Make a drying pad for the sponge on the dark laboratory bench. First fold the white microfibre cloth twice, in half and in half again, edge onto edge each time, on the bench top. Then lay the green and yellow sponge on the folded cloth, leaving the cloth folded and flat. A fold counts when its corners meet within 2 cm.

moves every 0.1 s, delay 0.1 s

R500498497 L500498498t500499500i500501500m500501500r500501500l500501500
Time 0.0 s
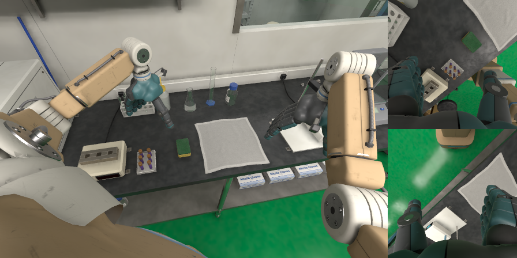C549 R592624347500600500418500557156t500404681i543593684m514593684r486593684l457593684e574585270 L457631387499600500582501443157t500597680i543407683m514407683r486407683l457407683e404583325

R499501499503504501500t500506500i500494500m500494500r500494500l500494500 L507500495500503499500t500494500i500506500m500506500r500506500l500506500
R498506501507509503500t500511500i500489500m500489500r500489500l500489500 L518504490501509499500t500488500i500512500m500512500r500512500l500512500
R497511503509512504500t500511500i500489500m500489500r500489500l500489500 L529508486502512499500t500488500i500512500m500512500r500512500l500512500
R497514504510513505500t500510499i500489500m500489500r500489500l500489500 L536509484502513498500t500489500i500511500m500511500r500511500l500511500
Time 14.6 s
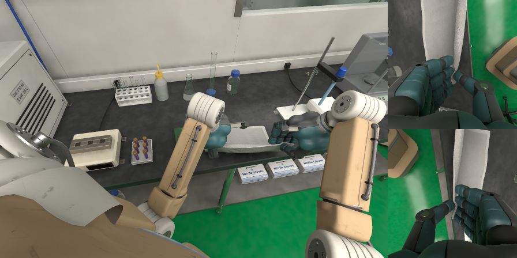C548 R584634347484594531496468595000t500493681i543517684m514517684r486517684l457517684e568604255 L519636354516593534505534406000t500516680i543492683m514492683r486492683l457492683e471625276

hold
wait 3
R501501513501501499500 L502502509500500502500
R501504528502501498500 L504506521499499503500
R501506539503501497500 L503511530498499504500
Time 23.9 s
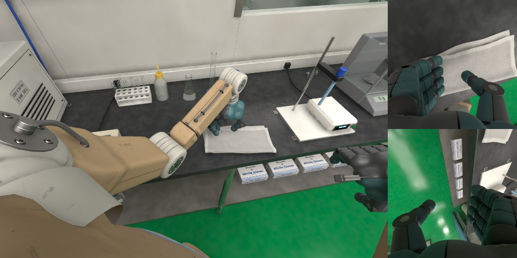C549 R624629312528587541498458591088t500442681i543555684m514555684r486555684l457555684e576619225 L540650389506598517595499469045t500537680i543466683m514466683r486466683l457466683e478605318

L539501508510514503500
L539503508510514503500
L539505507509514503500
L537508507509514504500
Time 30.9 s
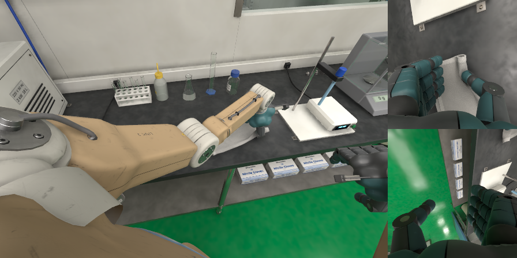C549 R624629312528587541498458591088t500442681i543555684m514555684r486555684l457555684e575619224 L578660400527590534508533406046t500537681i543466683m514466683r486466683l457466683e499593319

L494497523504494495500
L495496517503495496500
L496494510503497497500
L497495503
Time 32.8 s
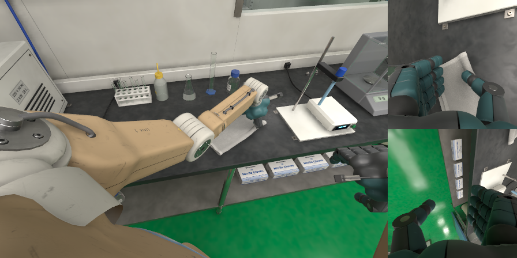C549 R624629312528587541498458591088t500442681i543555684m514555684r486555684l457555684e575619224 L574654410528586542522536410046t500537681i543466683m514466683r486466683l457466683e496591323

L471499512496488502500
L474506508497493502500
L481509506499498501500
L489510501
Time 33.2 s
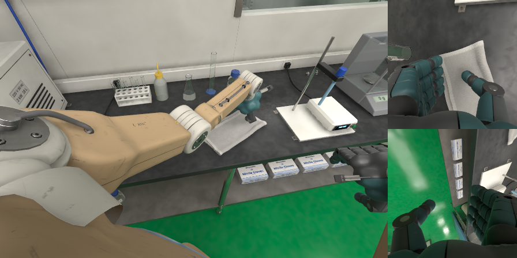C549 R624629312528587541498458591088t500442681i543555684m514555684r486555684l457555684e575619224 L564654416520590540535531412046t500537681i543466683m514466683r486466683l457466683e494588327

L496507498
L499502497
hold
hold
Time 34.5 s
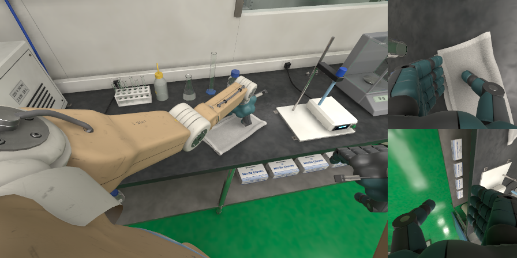C549 R624629312528587541498458591088t500442681i543555684m514555684r486555684l457555684e575619224 L562661417519590540535532412046t500537681i543466683m514466683r486466683l457466683e494588328

L498497497
Lt500501500
hold
hold
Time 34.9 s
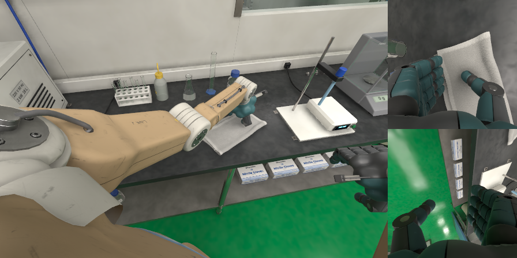C549 R624629312528587541498458591088t500442681i543555684m514555684r486555684l457555684e575619224 L562661417519590540535531412045t500536680i543466683m514466683r486466683l457466683e494587328

hold
Lt500501500
L498498494t500502500
L499498486
L500498478
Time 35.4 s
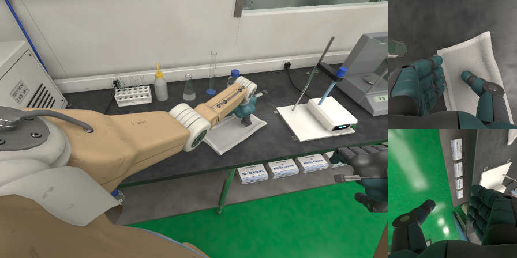C549 R624629312528587541498458591088t500442681i543555684m514555684r486555684l457555684e575619224 L562661416519590540535531412045t500537680i543466683m514466683r486466683l457466683e494588327

L501498472
L501499470
L502499469
L502499470
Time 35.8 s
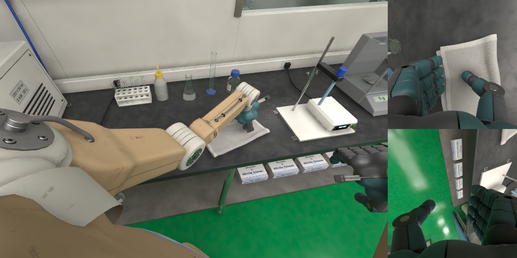C549 R624629312528587541498458591088t500442681i543555684m514555684r486555684l457555684e575619224 L562661406520590540535532412046t500537680i543466683m514466683r486466683l457466683e491599319

L502499469
L502499470
L502499473
L501499479
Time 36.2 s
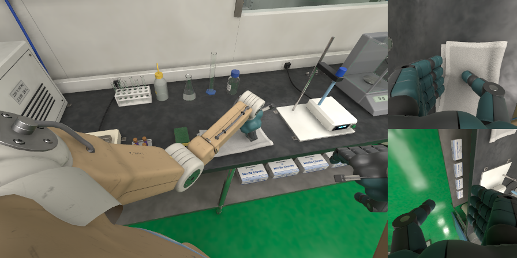C549 R624629312528587541498458591088t500442681i543555684m514555684r486555684l457555684e575619225 L563661393520589540536532412046t500538680i543466683m514466683r486466683l457466683e490607308

L500499489
hold
hold
hold
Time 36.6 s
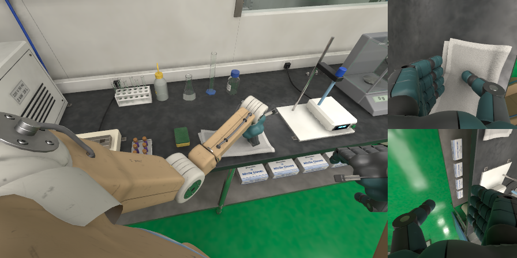C548 R624629312528587541498458591088t500442681i543555684m514555684r486555684l457555684e576619225 L563661388519590540536532412046t500538680i543466683m514466683r486466683l457466683e490609304

Lt500500501
hold
L500499500
hold
Lt500500499
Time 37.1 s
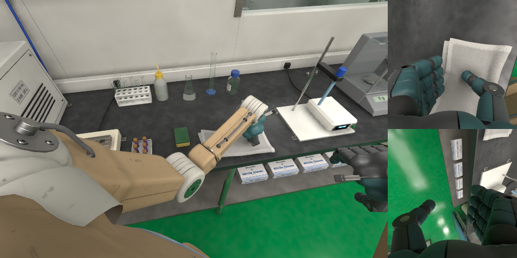C548 R624629312528587541498458591088t500442681i543555684m514555684r486555684l457555684e576619225 L564661388519590540535531412046t500537681i543466683m514466683r486466683l457466683e490609304

hold
hold
L500490499498503501500t500505500i500496500m500496500r500496500l500496500
L503483498495506502500t500512500i500490500m500490500r500490500l500490500
L511484494494506502500t500517500i500486500m500486500r500486500l500486500
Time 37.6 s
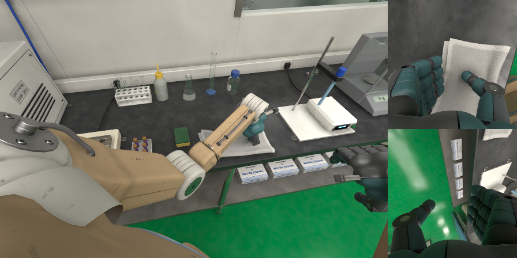C548 R624629312528587541498458591088t500442681i543555684m514555684r486555684l457555684e576619225 L564659388520591537532530410048t500538680i543464683m514464683r486464683l457464683e490608305

L519492489494506502500t500513500
L524496486495507502500t500508500
L525498486495507501500
L524499486494507501500
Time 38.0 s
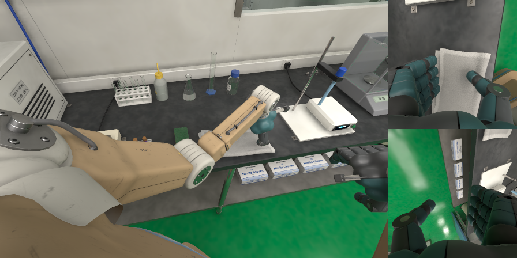C549 R624629312528587541498458591088t500442681i543555684m514555684r486555684l457555684e575619225 L573656383520594527522523405073t500551680i543452683m514452683r486452683l457452683e496602309

L523499487494507501500
L517501490495507501500
L509503493495507500500
hold
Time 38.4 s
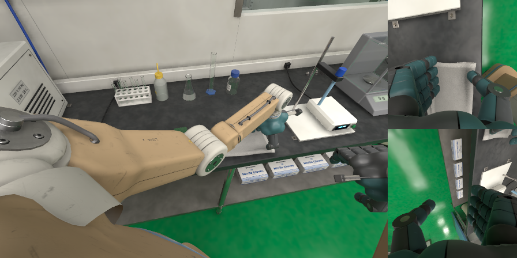C548 R624629312528587541498458591088t500442681i543555684m514555684r486555684l457555684e575619225 L582658378519597517511515402074t500551680i543452683m514452683r486452683l457452683e504593313

L498498499499501499500
hold
L498498499500500500500
hold
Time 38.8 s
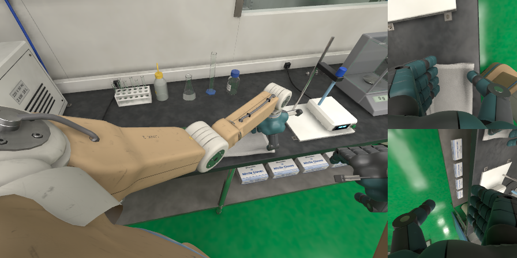C549 R624629312528587541498458591088t500442681i543555684m514555684r486555684l457555684e575619225 L583658378520597514509513401074t500551680i543452683m514452683r486452683l457452683e504592315

hold
L498498498
hold
L498500498
L498504498
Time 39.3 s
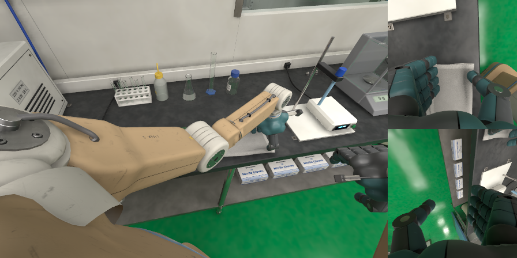C549 R624629312528587541498458591088t500442681i543555684m514555684r486555684l457555684e575619225 L583658378520597514509513401074t500551680i543452683m514452683r486452683l457452683e504591315

L498506499
L496504502
L495500505
L494499505
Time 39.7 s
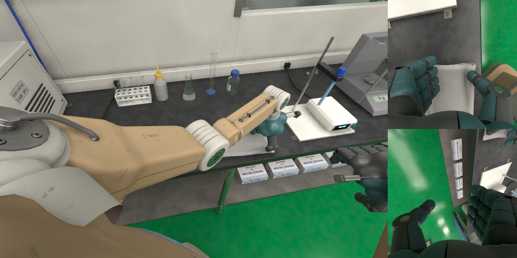C548 R624629312528587541498458591088t500442681i543555684m514555684r486555684l457555684e575619225 L583661379520597514509513401074t500551680i543452683m514452683r486452683l457452683e505591316

L494500504
L495500503
L496499502
hold
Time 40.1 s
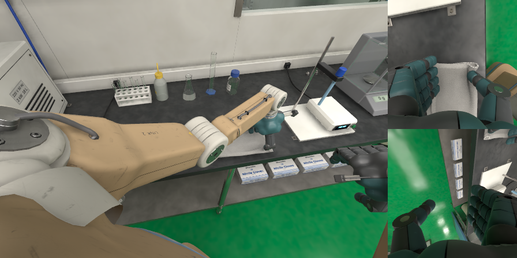C549 R624629312528587541498458591088t500442681i543555684m514555684r486555684l457555684e575619225 L581662381520597514509512401074t500552680i543452683m514452683r486452683l457452683e504590317

hold
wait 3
L497498498
hold
hold
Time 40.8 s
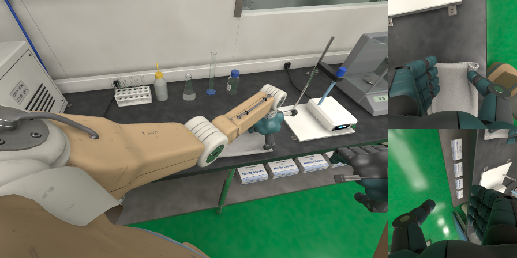C549 R624629312528587541498458591088t500442681i543555684m514555684r486555684l457555684e575619225 L581662381520597514509513401074t500552680i543452683m514452683r486452683l457452683e504590317

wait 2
L497499498t500500501
L497501498
L498501498
L498501498
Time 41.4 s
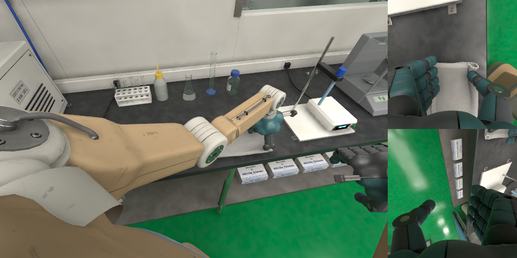C548 R624629312528587541498458591088t500442681i543555684m514555684r486555684l457555684e575619225 L581662381520597514509512401074t500552681i543452683m514452683r486452683l457452683e504590317

hold
L497501499
Lt500501500
hold
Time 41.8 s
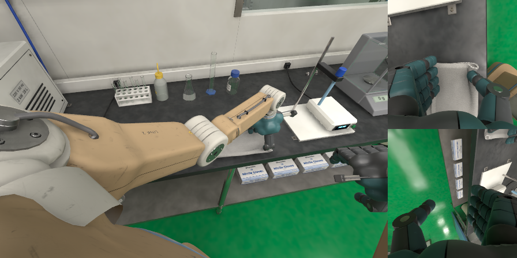C548 R624629312528587541498458591088t500442681i543555684m514555684r486555684l457555684e575619225 L581663382520597514509512401074t500551681i543452683m514452683r486452683l457452683e504589318

hold
L497501498500500500500
L497501498499500499500
L497501499498500499500
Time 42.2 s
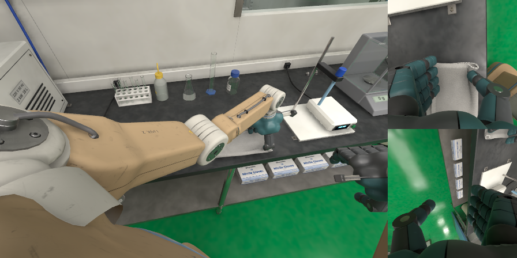C548 R624629312528587541498458591088t500442681i543555684m514555684r486555684l457555684e575619225 L581663382521597513509511401074t500552681i543452683m514452683r486452683l457452683e504589318

hold
Lt500501499
hold
Ll500499500
hold
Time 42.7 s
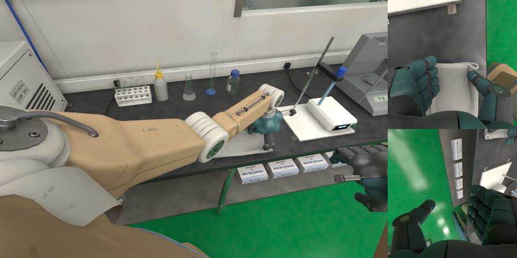C548 R624629312528587541498458591088t500442681i543555684m514555684r486555684l457555684e575619225 L581663382521597511509509401074t500552680i543452683m514452683r486452683l457452683e504588319

hold
L497500499t500506500i500494500m500494500r500494500l500493500
L496500500500498499500t500511500i500491500m500491500r500491500l500488500
L495500502500497498500t500512501l500487500
L495500502500497499500t500511501l500489500
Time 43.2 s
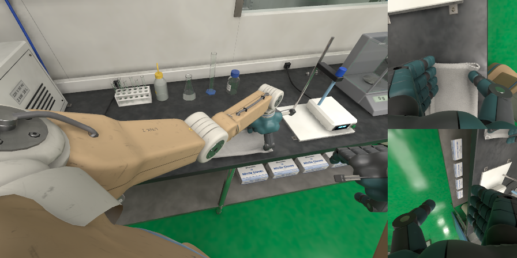C548 R624629312528587541498458591088t500442681i543555684m514555684r486555684l457555684e575619225 L581663382522597511511509401085t500556680i543446683m514446683r486446683l457446683e504588319

L495500501t500509500l500491500
L495500500500498500500t500507500
L496500499
Lt500503500l500496500
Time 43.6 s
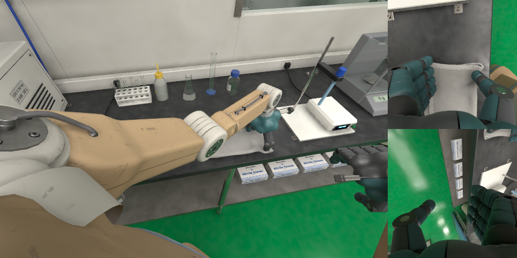C548 R624629312528587541498458591088t500442681i543555684m514555684r486555684l457555684e575619225 L580663384522597512514509401096t500564680i543442683m514442683r486442683l457442683e504587320

Lt500496500i500502500m500502500r500502500l500501500
Lt500492500i500503500m500503500r500503500l500503500
Lt500489500i500504500m500504500r500504500l500504500
Li500504500m500504500r500504500l500504500
hold
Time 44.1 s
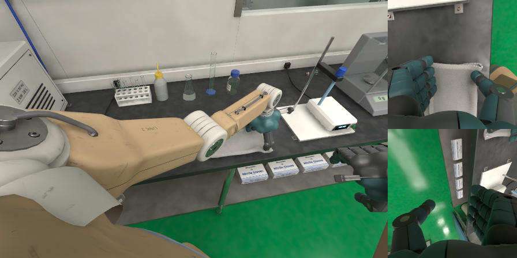C548 R624629312528587541498458591088t500442681i543555684m514555684r486555684l457555684e575619225 L580663384522597512514509401090t500560680i543444683m514444683r486444683l457444683e504587320

Lt500496500i500504500m500504500r500504500l500504500
Lt500498500
Li500503500m500503500r500503500l500503500
hold
L496500498i500502500m500502500r500502500l500502500
L496500500499499500500t500502500i500499500m500499500r500499500l500499500
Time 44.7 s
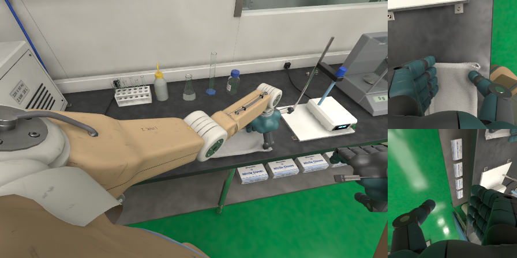C548 R624629312528587541498458591088t500442681i543555684m514555684r486555684l457555684e575619225 L580663384522597512514509401081t500555680i543448683m514448683r486448683l457448683e504587320

L495500501t500507500i500493500m500493500r500493500l500493500
L495500501499498499500t500510500i500489500m500489500r500489500l500489500
L495500500t500510500l500489500
Lt500509500l500491500
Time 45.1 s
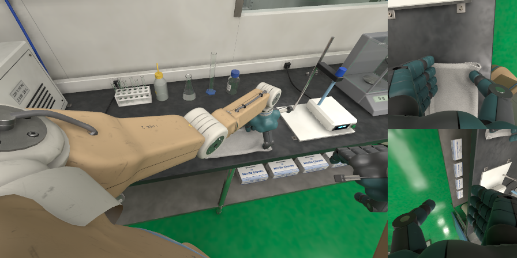C548 R624629312528587541498458591088t500442681i543555684m514555684r486555684l457555684e575619225 L580663385522597511516508402089t500558680i543444683m514444683r486444683l457444683e504586321

Lt500508500l500494500
Lt500507500l500495500
Lt500506500
hold
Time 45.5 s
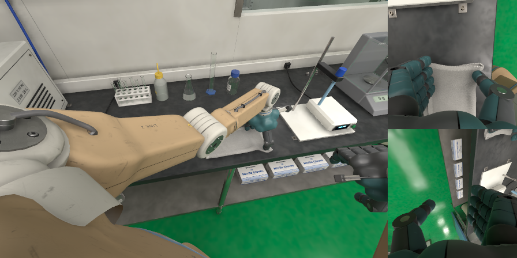C548 R624629312528587541498458591088t500442681i543555684m514555684r486555684l457555684e575619225 L580663385522597511516508402102t500566681i543438683m514438683r486438683l457438683e504586322

hold
L496498498497500499500t500500499i500503500m500503500r500503500l500501500
L496495498495500498500t500493500i500508500m500508500r500508500l500508500
L497488498t500489500i500512500m500512500r500512500l500512500
L496482497500499500500t500488500i500512500m500512500r500512500l500512500
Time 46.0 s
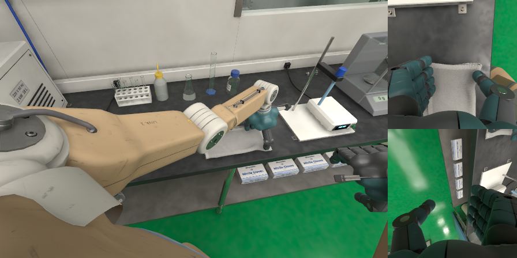C549 R624629312528587541498458591088t500442681i543555684m514555684r486555684l457555684e575619225 L579662385523597507516503401097t500564680i543442683m514442683r486442683l457442683e504584323

L490481496499492501500t500488500i500512500m500512500r500512500l500512500
L483484495497485500500t500488500i500512500m500512500r500512500l500512500
L476484495495483500500t500488500i500512500m500512500r500512500l500512500
L473484495494483501500t500488500i500512500m500512500r500512500l500512500
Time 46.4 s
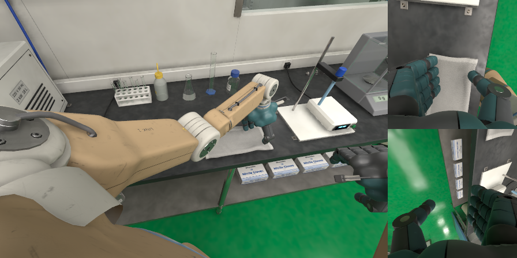C549 R624629312528587541498458591088t500442681i543555684m514555684r486555684l457555684e575619224 L575655384522597508531501405070t500552681i543456684m514456684r486456684l457456684e500590321

L471486496495482501500t500488500i500505500m500505500r500505500l500505500
L469490496495482501500t500489500i500505500m500505500r500505500l500505500
L469494496495482501500t500492498i500504499m500504499r500504499l500504499
L469496496495482501500t500498500i500502500m500502500r500502500l500502500
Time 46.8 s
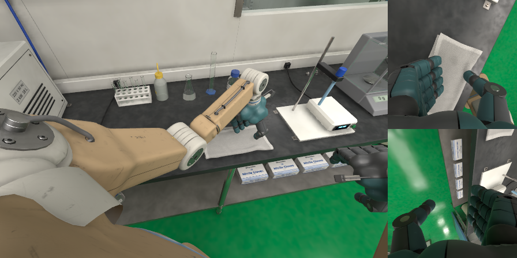C549 R624629312528587541498458591088t500442681i543555684m514555684r486555684l457555684e575619224 L562650383519598507556495417051t500541681i543464684m514464684r486464684l457464684e492597320

L468498495495483502500t500497500i500501500m500501500r500501500l500501500
L468499495495483502500t500492499i500503500m500503500r500503500l500503500
L468500495496482502500t500499500i500501500m500501500r500501500l500501500
L468500496496483502500i500499500m500499500r500499500l500499500
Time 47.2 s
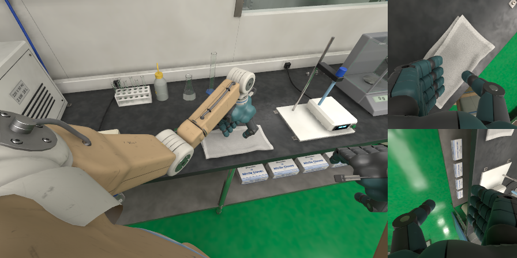C549 R624629312528587541498458591088t500442681i543555684m514555684r486555684l457555684e576619225 L549650381516599505576491436043t500536680i543467683m514467683r486467683l457467683e483603319

L469500496496483501500i500499500m500499500r500499500l500499500
L469500496496483501500i500499500m500499500r500499500l500499500
L469500494496483502500
L469499495497483502500
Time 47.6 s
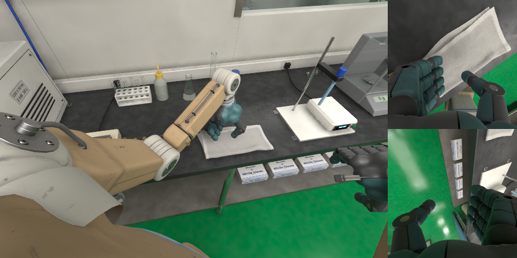C549 R624629312528587541498458591088t500442681i543555684m514555684r486555684l457555684e576619225 L535650380513599503591490459045t500537680i543466683m514466683r486466683l457466683e473608318

L469500495497483502500
L470500495497482502500
L471500496497482502500
L474499496497483502500
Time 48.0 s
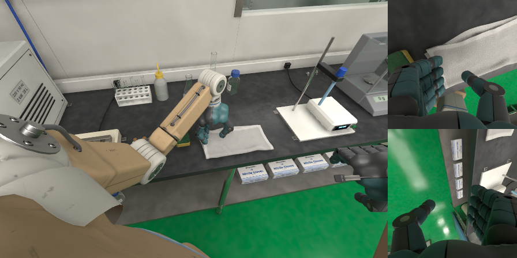C549 R625629312528587541498458591088t500442681i543555684m514555684r486555684l457555684e576619225 L522651378510599502599491486045t500537680i543466683m514466683r486466683l457466683e464611317

L479499496497483503500
L485499497498484502500
L492499498499491501500
hold
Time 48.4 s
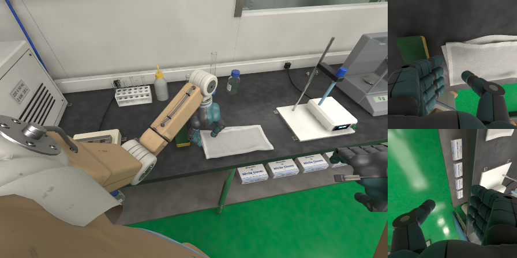C549 R625629312528587541498458591088t500442681i543555684m514555684r486555684l457555684e576619225 L513651377507600501599493511045t500537680i543466683m514466683r486466683l457466683e457612316

L500498498500500501500
hold
L500498499500500500500
hold
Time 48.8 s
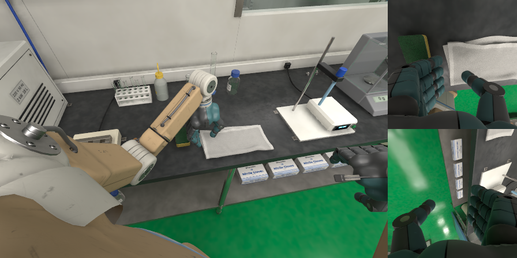C549 R625629312528587541498458591088t500442681i543555684m514555684r486555684l457555684e576619225 L513651377506600501599494512045t500537680i543466683m514466683r486466683l457466683e457612316

hold
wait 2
L501498499
L502498499
hold
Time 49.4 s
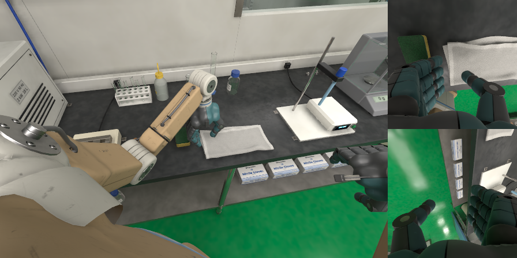C549 R625629312528587541498458591088t500442681i543555684m514555684r486555684l457555684e576619225 L513651377506600501599494512045t500537680i543466683m514466683r486466683l457466683e457611317

hold
hold
L502511497500499500500
L504524495500497500500
L503529495500496500500
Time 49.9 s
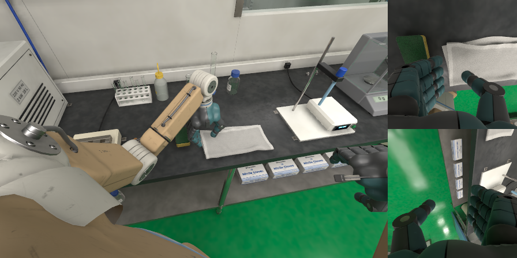C549 R625629312528587541498458591088t500442681i543555684m514555684r486555684l457555684e576619225 L514653377506600501599494513045t500537680i543466683m514466683r486466683l457466683e457612316

L502526497501497500500
L501516497501498500500
hold
hold
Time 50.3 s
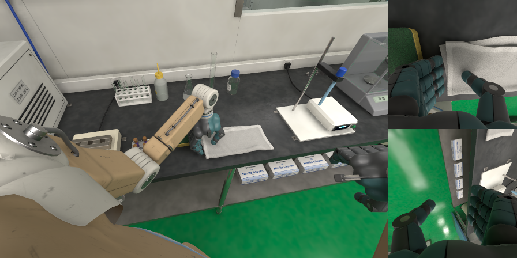C549 R625629312528587541498458591088t500442681i543555684m514555684r486555684l457555684e576619225 L515665376506600501598494517045t500537680i543466683m514466683r486466683l457466683e459615311

hold
hold
L500499499t500500501
L499500499
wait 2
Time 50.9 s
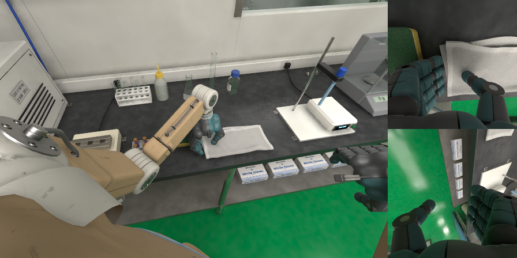C548 R625629312528587541498458591088t500442681i543555684m514555684r486555684l457555684e576619225 L515665376506600501598494517045t500537680i543466683m514466683r486466683l457466683e459615311

L500500499
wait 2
Lt500496500i500503500m500503500r500503500l500503500
Lt500494500i500505500m500505500r500505500l500505500
hold
Lt500494500i500505500m500505500r500505500l500505500
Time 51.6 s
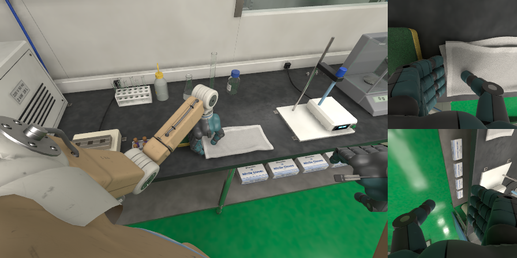C548 R625629312528587541498458591088t500442681i543555684m514555684r486555684l457555684e576619225 L515665376507600502598493517040t500535681i543469683m514469683r486469683l457469683e459615311

Lt500494500i500505500m500505500r500505500l500505500
Lt500494500i500505500m500505500r500505500l500505500
Lt500494500i500505500m500505500r500505500l500505500
Lt500494500i500505500m500505500r500505500l500505500
